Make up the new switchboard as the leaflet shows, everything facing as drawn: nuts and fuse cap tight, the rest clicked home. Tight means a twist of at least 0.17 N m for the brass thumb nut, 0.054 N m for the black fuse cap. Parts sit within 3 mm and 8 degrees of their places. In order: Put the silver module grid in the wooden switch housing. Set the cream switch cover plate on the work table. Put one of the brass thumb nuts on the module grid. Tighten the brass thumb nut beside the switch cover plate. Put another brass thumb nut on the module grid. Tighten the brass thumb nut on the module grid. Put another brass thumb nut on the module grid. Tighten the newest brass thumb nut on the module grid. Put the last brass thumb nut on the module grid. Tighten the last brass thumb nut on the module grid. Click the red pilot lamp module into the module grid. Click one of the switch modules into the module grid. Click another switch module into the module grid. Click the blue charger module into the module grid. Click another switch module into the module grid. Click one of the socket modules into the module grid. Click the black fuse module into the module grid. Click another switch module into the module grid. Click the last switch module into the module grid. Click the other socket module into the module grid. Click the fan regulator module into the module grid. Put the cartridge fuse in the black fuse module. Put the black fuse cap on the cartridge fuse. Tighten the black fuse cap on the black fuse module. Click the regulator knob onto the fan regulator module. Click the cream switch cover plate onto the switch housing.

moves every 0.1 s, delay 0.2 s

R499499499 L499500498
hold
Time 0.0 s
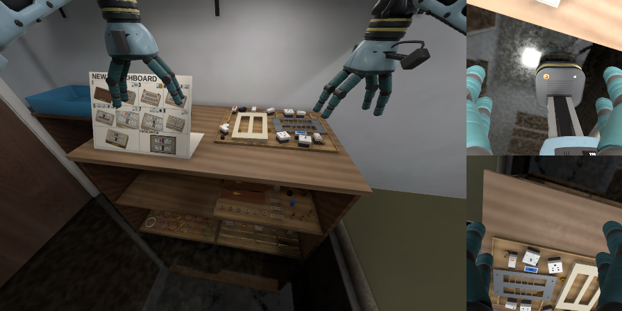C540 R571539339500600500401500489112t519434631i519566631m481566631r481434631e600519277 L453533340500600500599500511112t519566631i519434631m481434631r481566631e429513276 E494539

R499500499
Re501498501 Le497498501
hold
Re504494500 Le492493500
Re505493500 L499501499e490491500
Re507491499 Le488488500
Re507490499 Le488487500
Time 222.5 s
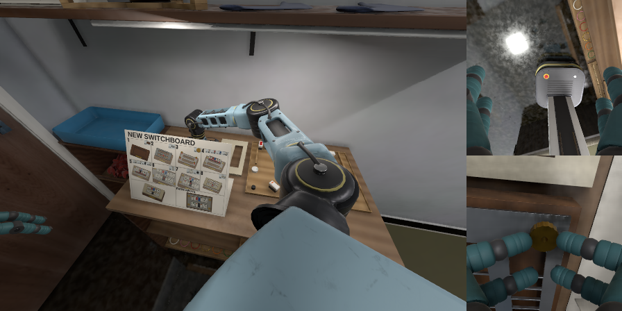C546 R462646384496600500490499401019t519483608i519518609m481514609r481486607e525564346 L385590268500600500559500581112t519566631i519434631m481434631r481566631e401528192 E446546

hold
hold
hold
R501500500500512500500
R502500503500526500500
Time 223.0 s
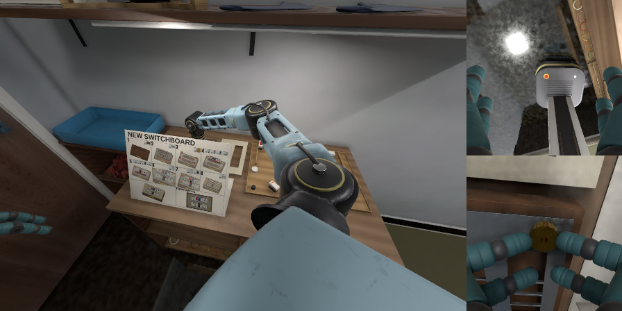C546 R461647384496600500490499401019t519483609i519517609m481514609r481486607e524565345 L385590268500600500559500581112t519566631i519434631m481434631r481566631e401528192 E446546

R503500506501546500500
R505499508501561500500
R508499508501571500500
R510499508501576500500e499497500
R512499505501578500500e500496501
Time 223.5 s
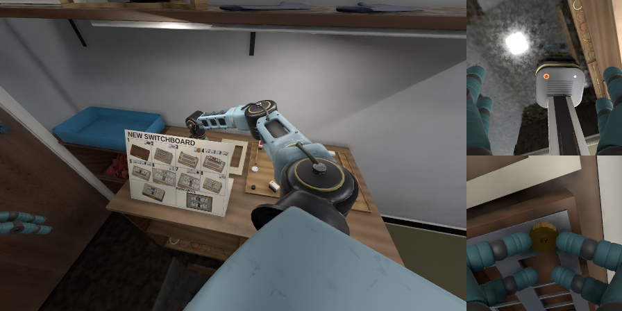C546 R462647387497600502444500417019t519482609i519517608m481514609r481486607e524565345 L385590268500600500559500581112t519566631i519434631m481434631r481566631e401528192 E446546

R513499503501576500500
R512499501500567500500
R510500499500553500500
R507500498500534500500
hold
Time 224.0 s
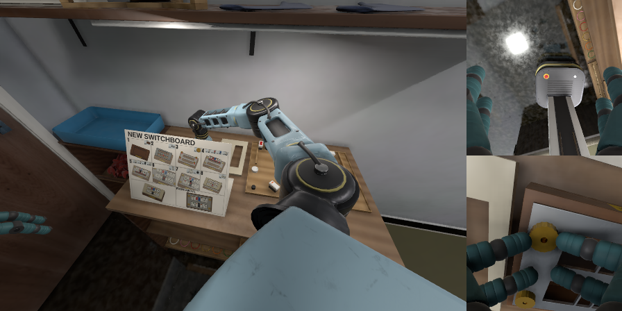C546 R467647389500600504400500503019t519482609i519517608m481514609r481486607e526564346 L385590268500600500559500581112t519566631i519434631m481434631r481566631e401528192 E446546

R502499499
hold
hold
hold
R500500499500497500500t500501499i500498499m500499500
R499500499500493500500t500500499i500500499m500501500
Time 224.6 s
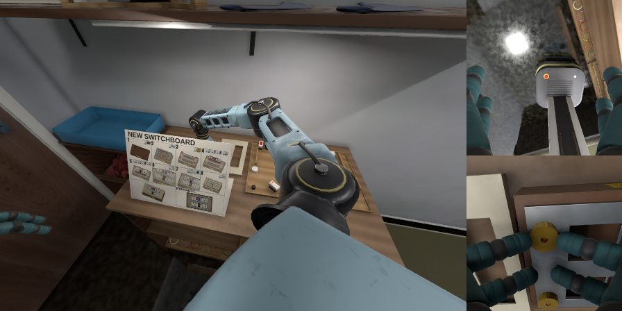C546 R468647389501600504403500525019t519483608i519517608m481514609r481486607e526564346 L385590268500600500559500581112t519566631i519434631m481434631r481566631e401528192 E446546

R498499499500483500500t500498500i500502500m500502500r500498500
R496499499501472500500t500496500i500504500m500505500r500495500
R493498498501456500500t500494501i500506501m500509500r500492501
R491498496501442500500i500506500r500492501
R490498494500432500500t500498500i500503500m500506500r500494501
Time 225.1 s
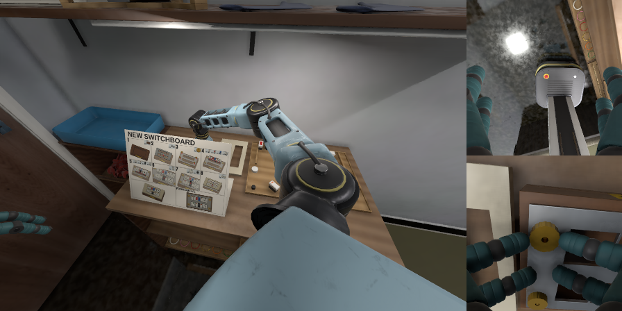C546 R467647389501600504400500505024t519480608i519520609m481516609r481484607e526564346 L385590268500600500559500581112t519566631i519434631m481434631r481566631e401528192 E446546

R490498492500427500500r500497501
R491499491500426501500i500499500r500498501
R493499489500425501500
R495499488500425501500e499499500
R497499487501425501500
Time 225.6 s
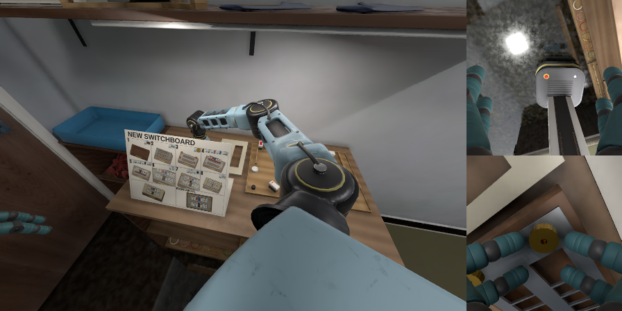C546 R463647387496600503436500423031t519477609i519524609m481523609r481477609e525565346 L385590268500600500559500581112t519566631i519434631m481434631r481566631e401528192 E446546

R500499487501425501500
R502499487500425501500
R505499488500425500500
R506499488500425500500
R509499490500425500500
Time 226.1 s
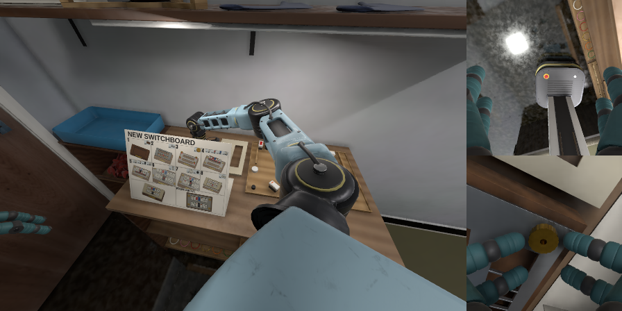C546 R462647382494600498533500406031t519477609i519523609m481523609r481477609e527564346 L385590268500600500559500581112t519566631i519434631m481434631r481566631e401528192 E446546

R510499492499426500500
R512499494499426500500
R512499496499425500500
R513499499499425500500
R512499501499425500500e498499500
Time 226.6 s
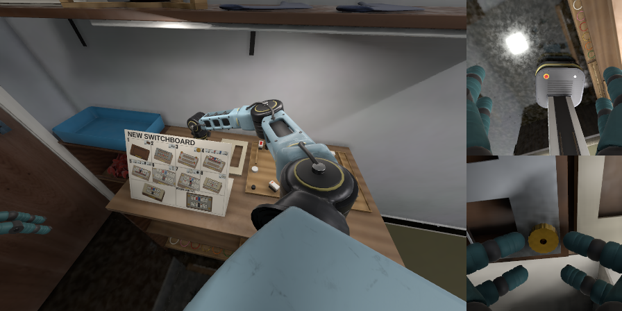C546 R466647379499600494598500479031t519477609i519523609m481523609r481477609e528565346 L385590268500600500559500581112t519566631i519434631m481434631r481566631e401528192 E446546

R511499504499425499500e497497499
R510499506500425499500e496497500
R508499508500425499500
R507499509500425499500
R504499510500425499500
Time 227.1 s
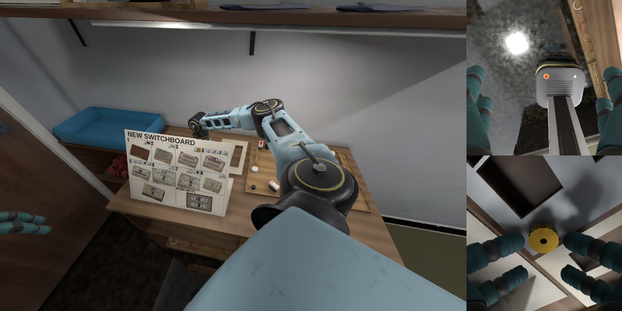C546 R470647381506600495568500573031t519477609i519523609m481523609r481477609e529564346 L385590268500600500559500581112t519566631i519434631m481434631r481566631e401528192 E446546

R502499511500425499500
R499499511500426499500
R497499510500428499500
R496499508500437499500
R496499505500449499500
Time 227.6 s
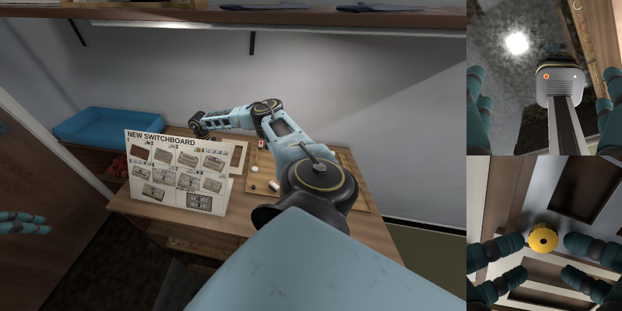C546 R471647385508600502473500596031t519477609i519523609m481523609r481477609e528565346 L385590268500600500559500581112t519566631i519434631m481434631r481566631e401528192 E446546

R498499503500468500500
R499499501500483500500
hold
hold
hold
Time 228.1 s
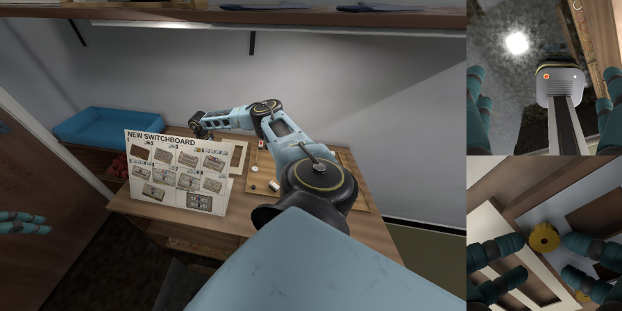C546 R470647388506600506426500567031t519477609i519523609m481523609r481477609e528565346 L385590268500600500559500581112t519566631i519434631m481434631r481566631e401528192 E446546

hold
R501498498501502500500t500504500i500495500m500495500r500505500
R501498498500503500500
R501498498500504500500t500504500m500495500
R501499498500506500500t500504500i500496500m500496500r500504500
R502499497500515500500t500501500i500498499m500498499r500502499
R503499495501526500500t500502498i500496497m500496497r500504497
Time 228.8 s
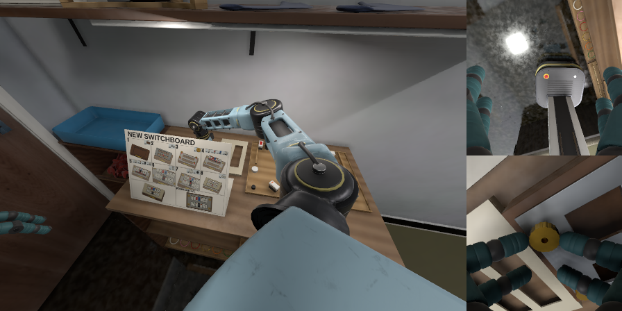C546 R470647388506600506427500568023t519480609i519520609m481519609r481481609e528565346 L385590268500600500559500581112t519566631i519434631m481434631r481566631e401528192 E446546

R504499492500543500500i500495497e496497500
R504499490500558500500t500502498i500495497r500503498
R503499488500568500500t500502498i500495497m500497498r500503498
R502499487501572500500t500503499i500495497r500503499
R500499486501574500500t500504498i500494496m500496498r500503498
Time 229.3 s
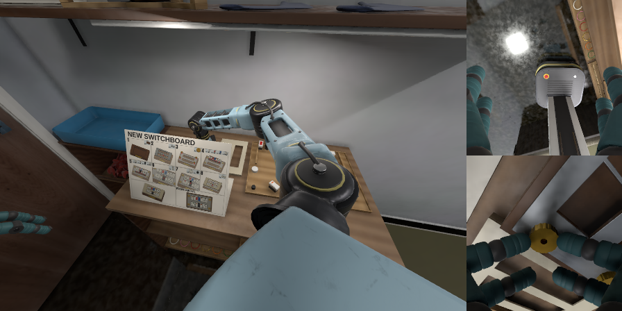C546 R471647386508600503460500592020t518482607i519518608m481515606r481485606e528564346 L385590268500600500559500581112t519566631i519434631m481434631r481566631e401528192 E446546

R498499487501574500500i500493496r500503498
R495499488500574500500t500506498i500491496m500495499r500504499
R493499489500574501500
R491499491500574501500
R490499493500575501500t500505498i500493496m500500501r500500501
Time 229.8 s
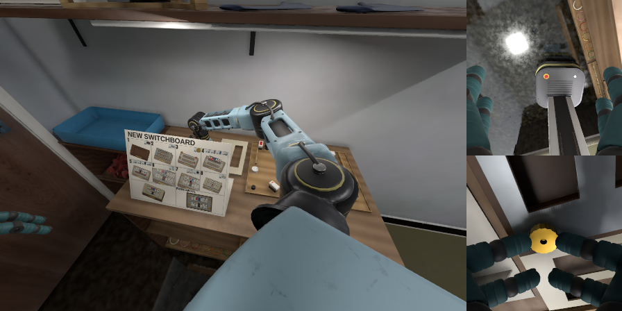C546 R471647381508600495555500583018t518482607i519517608m481511604r481489604e528565346 L385590268500600500559500581112t519566631i519434631m481434631r481566631e401528192 E446546

R489499496500575500500t500504499i500494497m500502502r500498502
R489499498500575500500t500503499i500495498m500504502r500497502e496499500
R489499500500574500500t500502499i500497498m500505502r500496502e496497500
R489499503500574500500t500501499i500497499m500504502r500496502
R490500505500574500500i500498499m500503502
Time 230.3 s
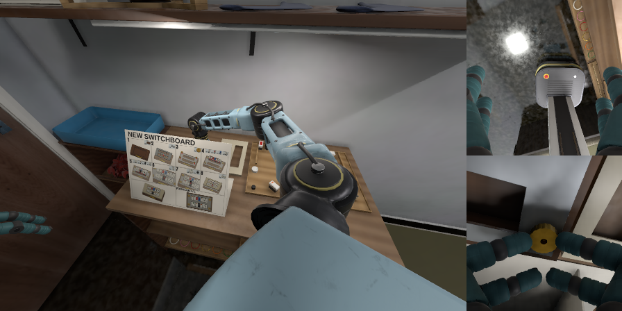C546 R467647379500600492600500496018t519483608i519517609m481510606r481489606e528566346 L385590268500600500559500581112t519566631i519434631m481434631r481566631e401528193 E446546

R492500507500574500500t500502499i500497499
R494499509500574501500t500503499i500495498m500499500r500501500
R496499510500574501500t500504499i500494497m500498499r500502499
R498499511501575501500
R500500511501575500500i500495497
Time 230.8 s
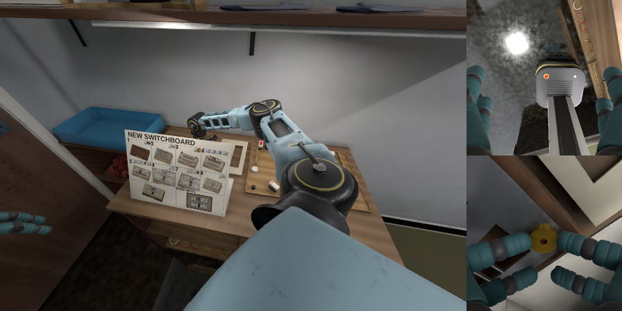C546 R462647381493600496550500413019t519482608i519517609m481514608r481486607e527565346 L385590268500600500559500581112t519566631i519434631m481434631r481566631e401528193 E446546

R503500510500575500500t500503499
R505500510500574500500t500502499i500496498m500501500r500499501
R508499509500574501500i500497499m500502501r500498501e496497501
R509499507501574500500e496496500
R511499505501575500500t500501499m500502501e496495500
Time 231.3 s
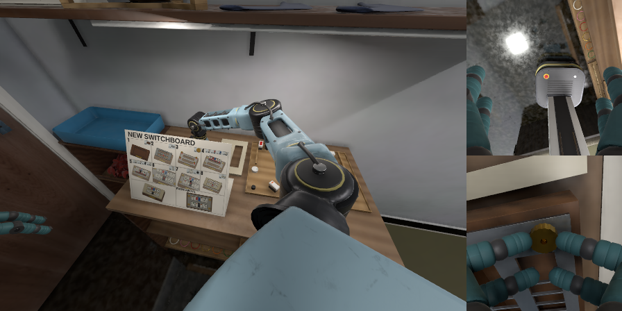C546 R462647386493600504452500412018t519483609i519517609m481512607r481488607e527565346 L385590268500600500559500581112t519566631i519434631m481434631r481566631e401528193 E446546

R512500503500573500500
R511500501500563501500t500502499
R509500500500550501500i500496498m500499500r500501500
R506499499501532500500t500503499i500495497m500498499r500502499
hold
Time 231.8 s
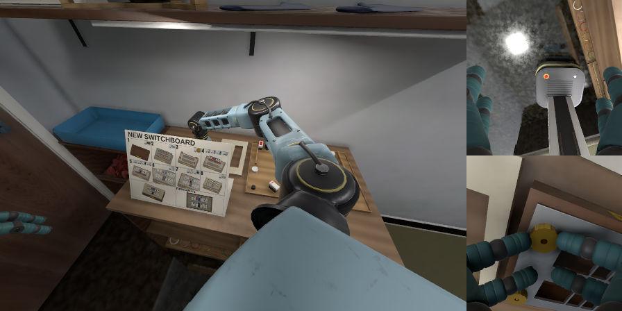C546 R466647389499600508400500492019t519482609i519518609m481514608r481486607e527563346 L385590268500600500559500581112t519566631i519434631m481434631r481566631e401528193 E446546

Rr500501499
Rt500502499i500496498m500501500r500499500
Rt500501499i500498499m500502501r500498501
hold
R500500499500498500500i500499499m500501500r500499500
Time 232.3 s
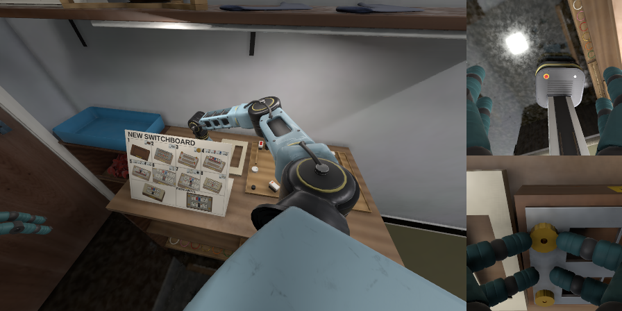C546 R468647389502600509402500520019t519482609i519518609m481513607r481487607e527563346 L385590268500600500559500581112t519566631i519434631m481434631r481566631e401528193 E446546

R500500499500496500500t500501500i500499500m500499499r500501499
R499499499500489500500t500498500i500502500m500501499r500499499
R497499499500479500500t500496500i500504500m500503500r500497500
R495499499500464500500t500494500i500506500m500508501r500492501
R492499498500448500500i500506500m500508502r500492502
R490498496500436500500i500503500
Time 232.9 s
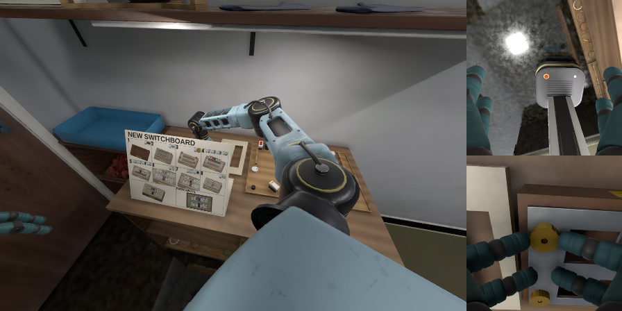C546 R467647389501600509401500510023t519481609i519520609m481515607r481485606e527563346 L385590268500600500559500581112t519566631i519434631m481434631r481566631e401528193 E446546

R490498493500429500500m500504501
R491499491500426500500i500499500r500498501
R492499490500425500500
R494499488500425500500
R496499487500425500500
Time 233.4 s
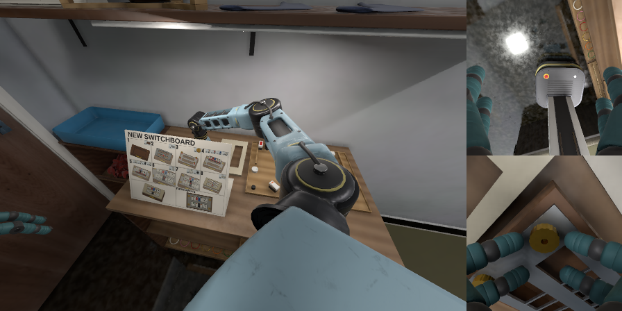C546 R463647388495600507425500434032t518476609i519524609m481523609r481478608e527564346 L385590268500600500559500581112t519566631i519434631m481434631r481566631e401528192 E446546

R499499487500424500500t500501500
R502499486500424500500e498500500
R504499487500425500500
R506499488500425500500
R508499490500425500500
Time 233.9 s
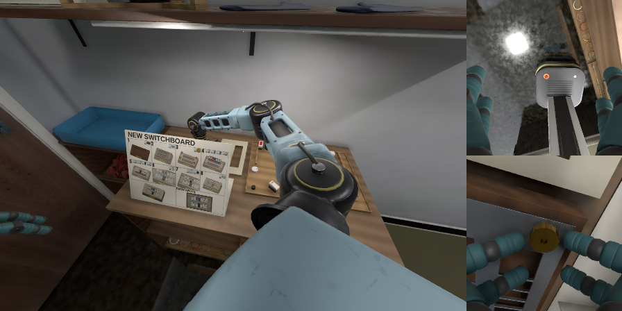C546 R462647383492600499519500402031t518477609i519523609m481523609r481477609e528565346 L385590268500600500559500581112t519566631i519434631m481434631r481566631e401528192 E446546

R510499491500425500500
R512499493500425500500
R513499495500425500500
R513499498500425499500
R512499501500425499500
